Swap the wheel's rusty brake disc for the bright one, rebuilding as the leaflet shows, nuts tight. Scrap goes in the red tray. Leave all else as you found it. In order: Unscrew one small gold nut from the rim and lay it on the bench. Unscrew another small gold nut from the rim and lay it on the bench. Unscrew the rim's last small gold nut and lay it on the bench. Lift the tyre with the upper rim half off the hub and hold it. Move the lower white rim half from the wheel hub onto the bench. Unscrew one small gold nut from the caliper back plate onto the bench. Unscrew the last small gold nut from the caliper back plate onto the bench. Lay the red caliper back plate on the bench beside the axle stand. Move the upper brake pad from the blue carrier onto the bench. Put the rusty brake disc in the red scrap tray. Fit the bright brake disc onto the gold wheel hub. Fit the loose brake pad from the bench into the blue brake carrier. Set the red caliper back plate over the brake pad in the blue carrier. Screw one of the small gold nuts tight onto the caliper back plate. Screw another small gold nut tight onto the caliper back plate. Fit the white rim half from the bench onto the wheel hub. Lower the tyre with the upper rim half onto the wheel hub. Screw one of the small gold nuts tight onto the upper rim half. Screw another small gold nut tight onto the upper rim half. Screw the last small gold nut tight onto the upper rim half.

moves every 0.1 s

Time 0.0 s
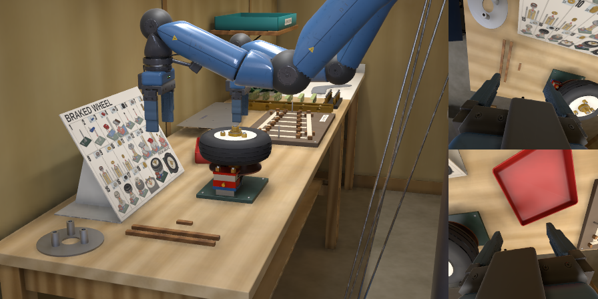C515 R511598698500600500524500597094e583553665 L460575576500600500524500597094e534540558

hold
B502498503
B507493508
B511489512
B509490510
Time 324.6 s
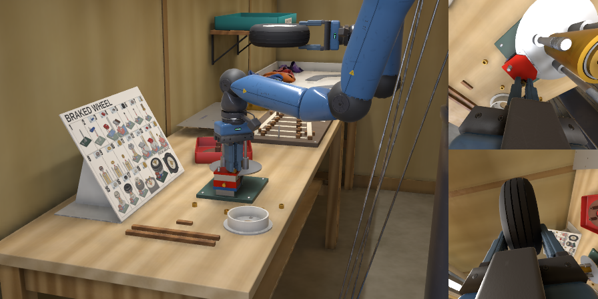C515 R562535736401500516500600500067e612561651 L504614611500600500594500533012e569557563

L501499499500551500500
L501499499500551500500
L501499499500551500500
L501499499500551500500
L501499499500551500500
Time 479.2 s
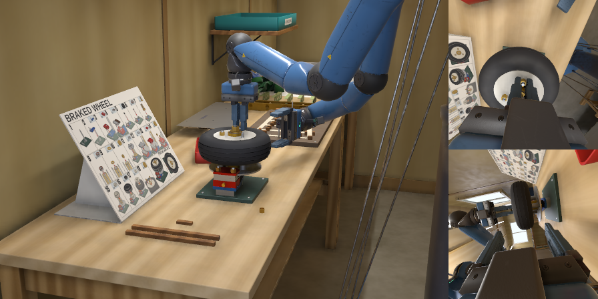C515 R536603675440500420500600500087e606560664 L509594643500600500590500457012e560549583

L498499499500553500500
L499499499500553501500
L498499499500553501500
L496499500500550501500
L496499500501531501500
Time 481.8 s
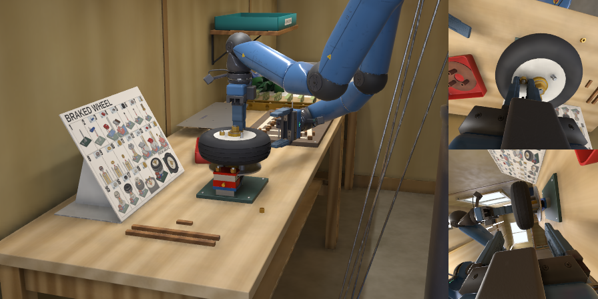C515 R536603675440500420500600500087e606560664 L509593643500600500471500404018e560549583

L501483498500498500505
L502481493500490500500
L504485487500480500500
L505491480502470501500
L506496474505463503500
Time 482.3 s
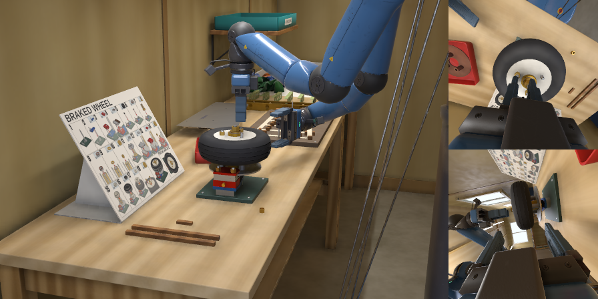C515 R536603675440500420500600500087e606560664 L510586638499600501499501400023e561551579

L507500469505458503500
L508502466504456501500
L508503466504455499500
L508505468504455499500
L507507470502455498500
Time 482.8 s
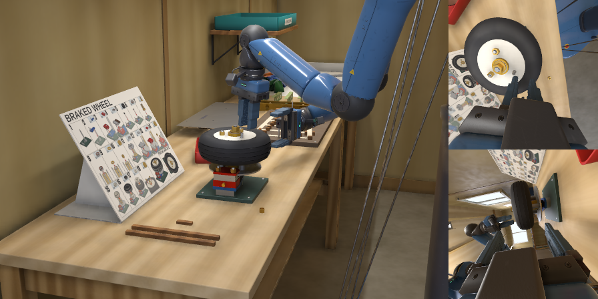C515 R536603675440500420500600500087e606560664 L514587620493600507573510432023e572558564

L507508471501455497500
L507509473501455496500
L507511474501455496500
L507512476499455495500
L507514477498455495500
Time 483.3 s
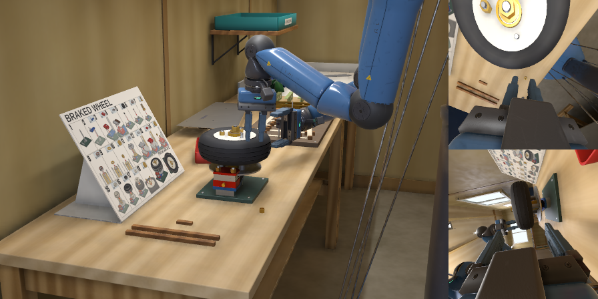C515 R536603675440500420500600500087e606560664 L518592605496600503599504511023e579560556

L507520476498455496500
L507526475499455497500
L507531476499455498500
L506535479500456499500
L504537484500460500500
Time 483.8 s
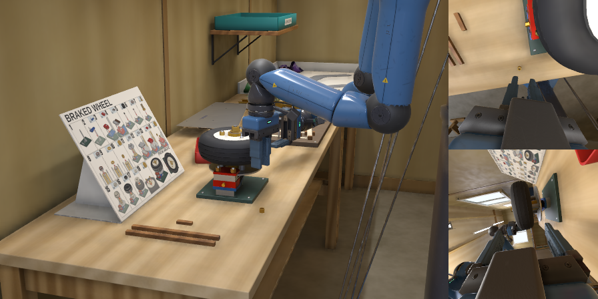C515 R536603675440500420500600500087e606560664 L521608592500600500557500582023e588561549

L503536490500464501500
L502531494500469501500
L501526497500475500500
L500520499500482500500
L500514500500488500500
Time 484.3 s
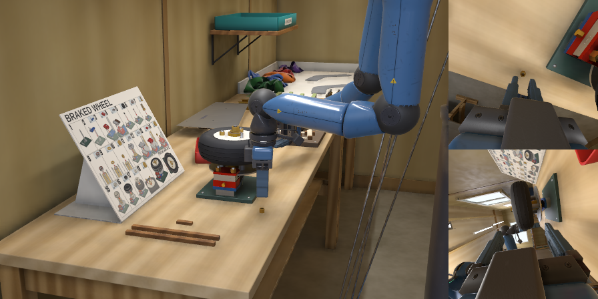C515 R536603675440500420500600500087e606560664 L522624589500600500507500600023e591561547

L500507500500494500500
hold
hold
hold
hold
L500502500500509500500
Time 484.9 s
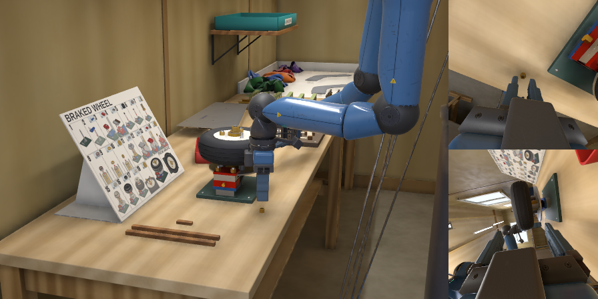C515 R536603675440500420500600500087e606560664 L522626589500600500502500600023e590561548

L500505499500518500500
L500507499500524500500
L500508500500527500500
L499509500500525500500
L499509500500519500500
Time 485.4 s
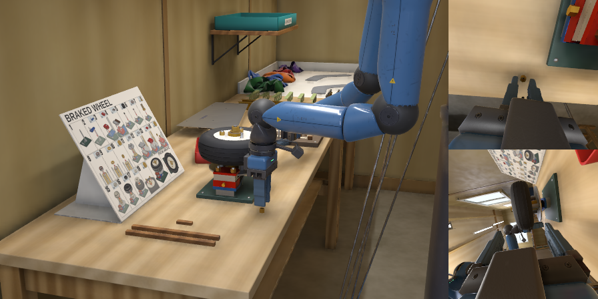C515 R536603675440500420500600500087e606560664 L522630589500600500543500590023e590561548

L500510500500511500500
L500511500
L500507500
L500502500500499501477
hold
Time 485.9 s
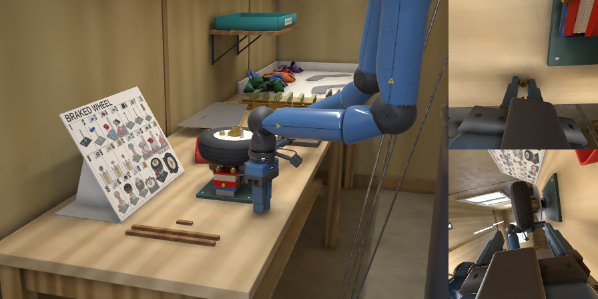C515 R536603675440500420500600500087e606560664 L522634589500600500551500586023e589561548

L500499500500500500500
hold
hold
hold
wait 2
L500491500500496500500
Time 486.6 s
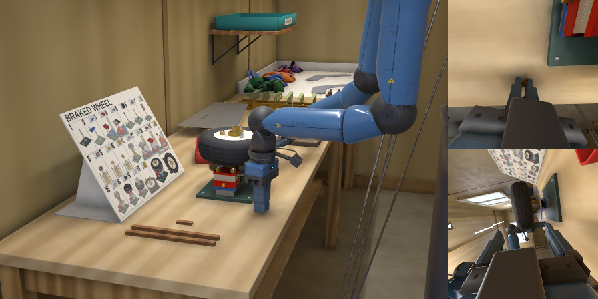C515 R536603675440500420500600500087e606560664 L522634589500600500551500586012e589561548

L500481500500491500500
L501472501500483500500
L500466502500475500500
L499459504500468500500
L498455508500461499500
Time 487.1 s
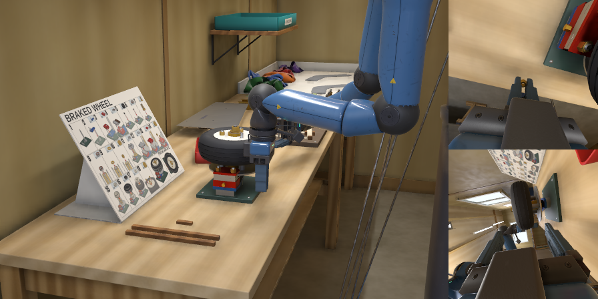C515 R536603675440500420500600500087e606560664 L522617590499600500516500599012e590561548

L497455512500457499500
L495457515500455500500
L494462518502455501500
L493466522503454502500
L492472525505454503500
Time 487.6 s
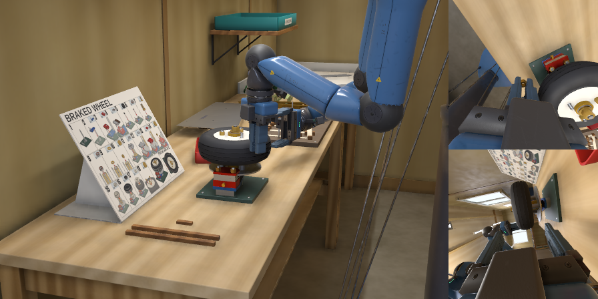C515 R536603675440500420500600500087e606560664 L519595599498600502436497577012e582560553

L491476528507454503500
L490481531507454502500
L489485533506455500500
L490490533505458498500
L491494532504461497500
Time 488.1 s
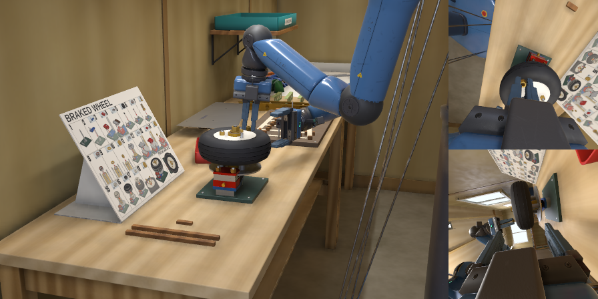C515 R536603675440500420500600500087e606560664 L514586616492599507400491503012e574558562

L492497528502467497500
L493499523501473497500
L495500516501481497500
L497500511500488498500
L499500505500494499500
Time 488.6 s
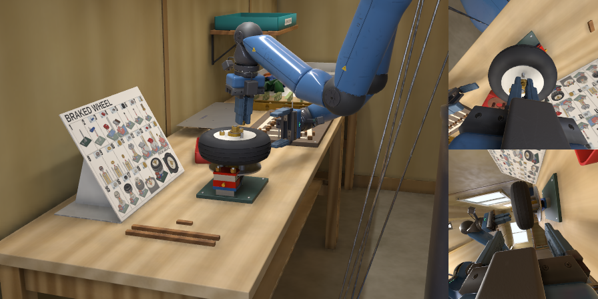C515 R536603675440500420500600500087e606560664 L511585627494600506409497459012e567555571

hold
hold
hold
L500499500
hold
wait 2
